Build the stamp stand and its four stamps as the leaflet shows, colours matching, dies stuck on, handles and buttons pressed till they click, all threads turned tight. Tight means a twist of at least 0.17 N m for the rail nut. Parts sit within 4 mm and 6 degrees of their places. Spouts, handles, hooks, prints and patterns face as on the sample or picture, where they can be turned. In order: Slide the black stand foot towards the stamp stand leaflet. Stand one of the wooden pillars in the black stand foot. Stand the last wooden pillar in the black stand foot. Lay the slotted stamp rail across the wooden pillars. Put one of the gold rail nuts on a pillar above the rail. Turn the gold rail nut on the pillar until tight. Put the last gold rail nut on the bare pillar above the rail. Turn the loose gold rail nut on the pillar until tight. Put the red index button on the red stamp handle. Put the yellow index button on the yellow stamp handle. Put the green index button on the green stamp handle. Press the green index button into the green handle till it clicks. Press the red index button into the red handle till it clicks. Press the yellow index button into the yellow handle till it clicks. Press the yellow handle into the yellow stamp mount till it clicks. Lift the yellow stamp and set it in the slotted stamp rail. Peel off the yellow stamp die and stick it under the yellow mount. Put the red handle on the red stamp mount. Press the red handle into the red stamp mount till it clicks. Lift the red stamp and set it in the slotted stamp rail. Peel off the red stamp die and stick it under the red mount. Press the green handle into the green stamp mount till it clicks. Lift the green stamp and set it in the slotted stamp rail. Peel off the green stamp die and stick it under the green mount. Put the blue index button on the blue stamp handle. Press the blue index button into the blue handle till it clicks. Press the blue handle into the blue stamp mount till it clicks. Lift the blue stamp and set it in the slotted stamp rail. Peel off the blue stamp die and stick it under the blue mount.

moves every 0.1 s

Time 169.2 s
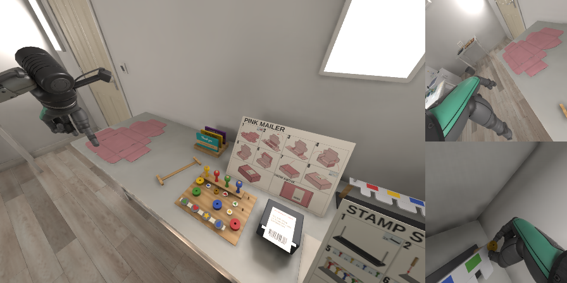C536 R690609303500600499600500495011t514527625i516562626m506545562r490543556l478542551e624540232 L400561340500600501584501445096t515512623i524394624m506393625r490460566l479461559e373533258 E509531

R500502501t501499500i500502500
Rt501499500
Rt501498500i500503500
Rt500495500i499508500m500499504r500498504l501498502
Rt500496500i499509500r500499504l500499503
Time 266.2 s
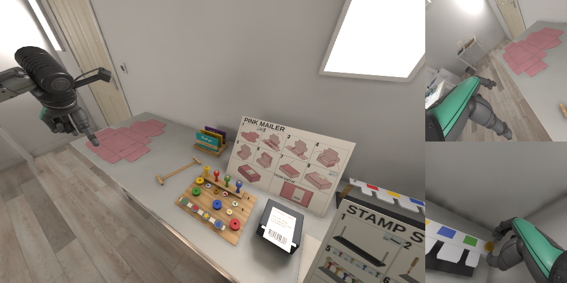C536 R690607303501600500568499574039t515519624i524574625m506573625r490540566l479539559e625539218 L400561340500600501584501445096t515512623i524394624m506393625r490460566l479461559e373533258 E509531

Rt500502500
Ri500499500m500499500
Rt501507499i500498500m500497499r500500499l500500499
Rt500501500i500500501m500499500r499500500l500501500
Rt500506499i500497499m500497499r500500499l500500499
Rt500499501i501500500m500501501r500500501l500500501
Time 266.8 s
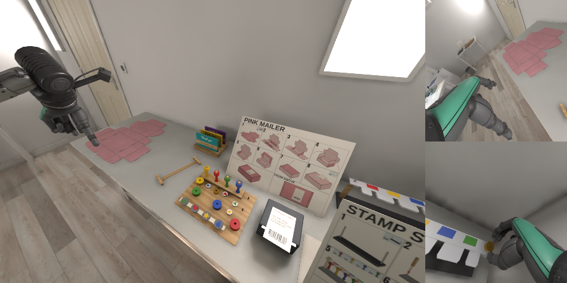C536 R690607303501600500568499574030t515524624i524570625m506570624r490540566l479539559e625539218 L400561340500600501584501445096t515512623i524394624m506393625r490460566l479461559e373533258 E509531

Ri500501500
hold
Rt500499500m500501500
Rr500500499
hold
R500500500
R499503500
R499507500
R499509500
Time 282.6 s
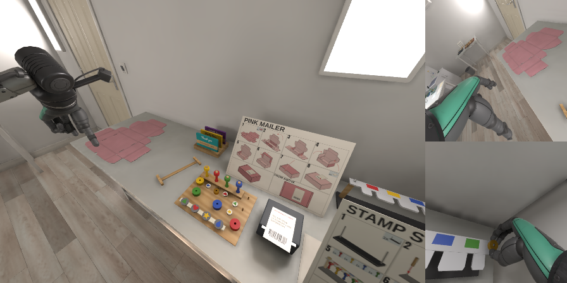C536 R690610303500600500582500557015t513531624i524562625m506560625r490541557l478541552e625540220 L400561340500600501584501445096t515512623i524394624m506393625r490460566l479461559e373533258 E509531

R500500501500518500500t506532487i497483494m499486494r500502499l500501499
R500500501500518500500t507535484i497482493m499485492e501496510
R500500501500518500500
R500500501499518500500
R500500501499518500500
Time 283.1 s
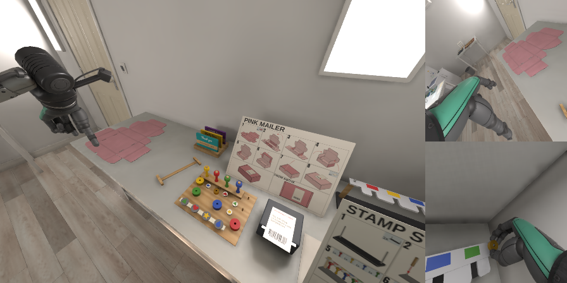C536 R690610303500600500596500527014t512532624i525561625m506560625r490543556l478542551e625539224 L400561340500600501584501445096t515512623i524394624m506393625r490460566l479461559e373533258 E509531

R500500501500518500500
R500500501500517500500
R500500501500517501500t510535484
R500501501500517501500
R500501501500511500500
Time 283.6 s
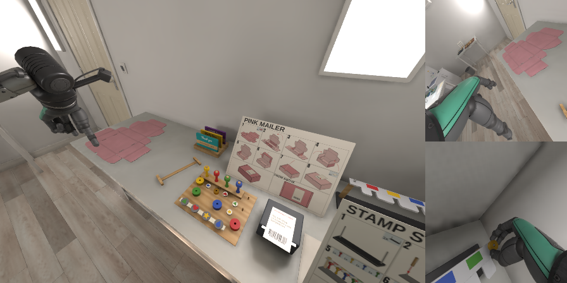C536 R690610303500600500600500496014t512532624i525561625m506560625r490543556l478542551e624538232 L400561340500600501584501445096t515512623i524394624m506393625r490460566l479461559e373533258 E509531

hold
Rt511535484
hold
Rt509527489i496487495m500488494
Rt503510498i499495499m500496499
Rt500499500i501500500m499500500
Rt500499500i501501500m499501500
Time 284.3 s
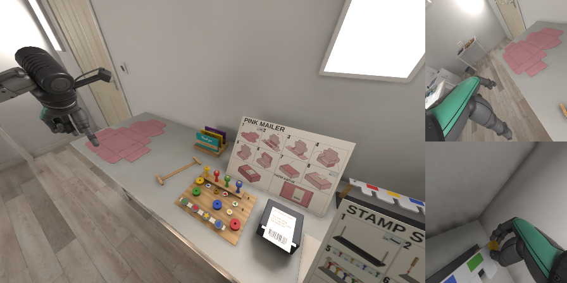C536 R690610303501600500600499493017t511530624i526562625m506562625r490543556l478542551e623538233 L400561340500600501584501445096t515512623i524394624m506393625r490460566l479461559e373533258 E509531

R500501501t500499500i500502500m500502500
Rt501499500i500503500m500502500
Rt502495500i500505500m500506500r500499501l500499501
Rt504490500i499508500m500509500r500499502
Rt505490500m500507500r500498506l500499504
Rt504492500i499504500r500499504
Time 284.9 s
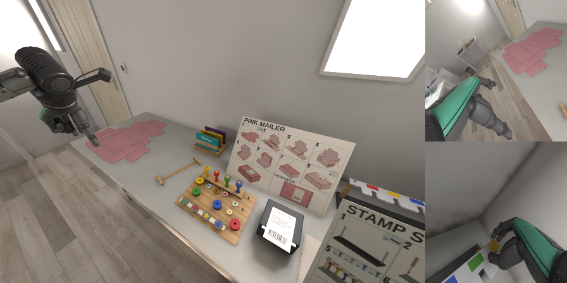C536 R690610303500600500600500493034t514522624i525570625m506571625r490542558l478540552e623538233 L400561340500600501584501445096t515512623i524394624m506393625r490460566l479461559e373533258 E509531

Rt503495500l501499506
Rt502498500i499501500r500498503l501500503
Rr500498503l500500503
R500500500500494500500t501501500r500499503l500500502
R500500500500487500500t500502500
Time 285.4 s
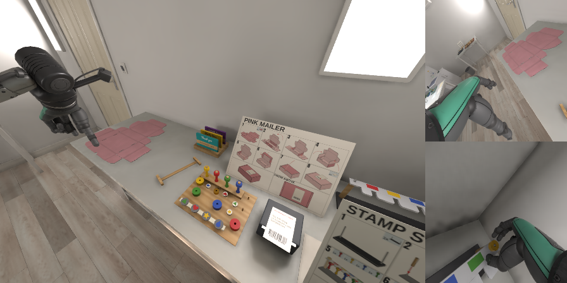C536 R690610303500600500600500496038t517518624i524572625m506572625r490539564l478540558e623538232 L400561340500600501584501445096t515512623i524394624m506393625r490460566l479461559e373533258 E509531

R500499500500474500500r500501502l501499501
R500499499500463500500t499502500
R500499499500458499500t499502500
R500499499500458499500t499502500
R501499500501465499500
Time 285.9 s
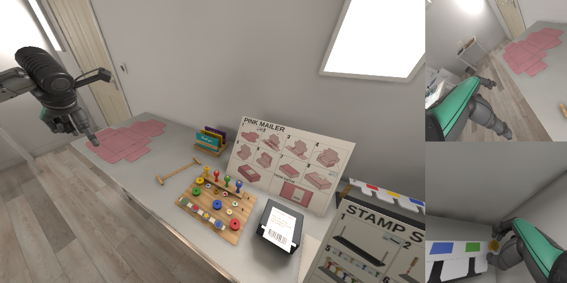C536 R689611303500600499584501555035t516521624i524572625m506572625r490540566l479539559e625539221 L400561340500600501584501445096t515512623i524394624m506393625r490460566l479461559e373533258 E509531

R502499500501474500500
R501499500501485500500
hold
hold
R500500500500500500500
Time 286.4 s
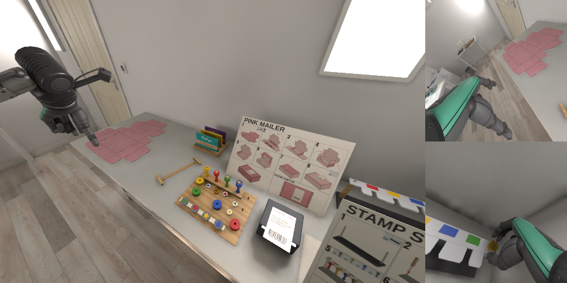C536 R690610303500600500568500574035t516522624i524572625m506572625r490540566l479539559e625540219 L400561340500600501584501445096t515512623i524394624m506393625r490460566l479461559e373533258 E509531

R500500500
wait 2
R500500499
R500500498t499501500i500497500m501497500
Rt499504500i500495500m501495500
Ri500495500m500495500
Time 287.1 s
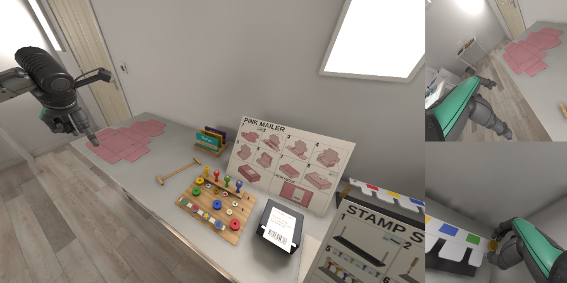C536 R690610303500600500568500574029t515524624i524568625m507568625r490540566l479539559e625540219 L400561340500600501584501445096t515512623i524394624m506393625r490460566l479461559e373533258 E509531

Rt500503500i500495500m500495500
Rt500503500i500495500m500495500
Rt500503500i500495500m500495500
Rt500503500i500494500m500495500
Rt500503501i500499500m500495500
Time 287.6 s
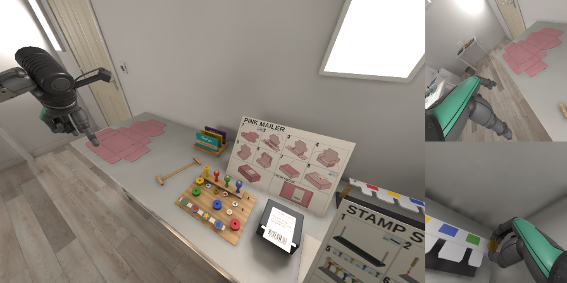C536 R690610303500600500568500574019t515528624i524562626m507561626r490540566l479539559e625540219 L400561340500600501584501445096t515512623i524394624m506393625r490460566l479461559e373533258 E509531

Rt500499500i500498499m500499499
Rt501512496i499492497m499494497r500500499l500500499
Rt503524491i498486495m499489494r500500497l500500497
Rt503525491i497485495m499488494l501500497
Rt503522492i497486495m500490495r500500497
Rm500490496r500500497l501501497
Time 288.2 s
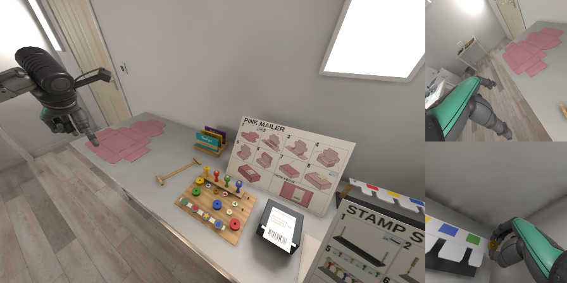C536 R690611303500600500568500574015t514530623i524562625m506560624r491540563l479539556e625540219 L400561340500600501584501445096t515512623i524394624m506393625r490460566l479461559e373533258 E509531

hold
Rr499500497l500500498
Rr499500497l500500498
hold
hold
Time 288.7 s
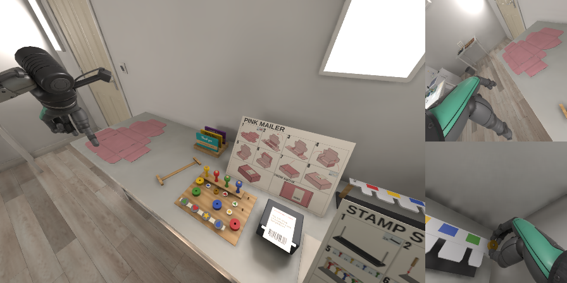C536 R690611303500600500568500574015t515531623i524562625m506560625r490540558l479540552e625540219 L400561340500600501584501445096t515512623i524394624m506393625r490460566l479461559e373533258 E509531

Rr500501499l500501499
R499498500
hold
Rt504523492i498485495m499489495r500501499l500501499
Rt503522492i498486495
Rm499490495r500501499
R499499500500504500500t504526490i496484494m499488494r500502499
R499499500500510500500t504525490i497485494
R499498500500515500500t504522492i497486495m500490495
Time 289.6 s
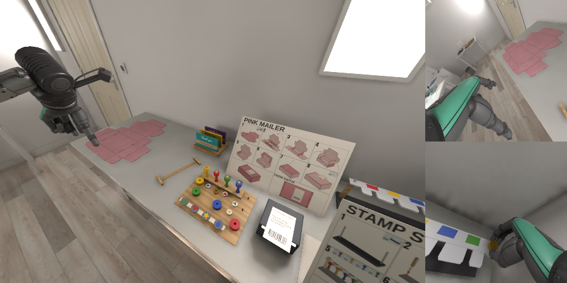C536 R690611303500600500572500569015t514531623i524561625m505560625r490543556l478542551e625540219 L400561340500600501584501445096t515512623i524394624m506393625r490460566l479461559e373533258 E509531

R499498500500518501500
R499499500500518501500t505523492m500489495
R499499500500518500500t506527490i498484494m500487494
R499498500499518500500t507530487i497482493m499486493
R499499501499518500500t507531487m499485493e500496511
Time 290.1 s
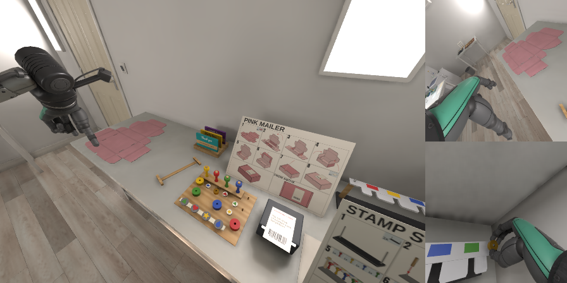C536 R690610303500600500590500543015t513531623i524561625m506560625r490543556l478542551e625540221 L400561340500600501584501445096t515512623i524394624m506393625r490460566l479461559e373533258 E509531

R499499501500518500500
R500499500500518500500
R500499500500518500500
R500499500499518500500t509531486
R499499500500518501500
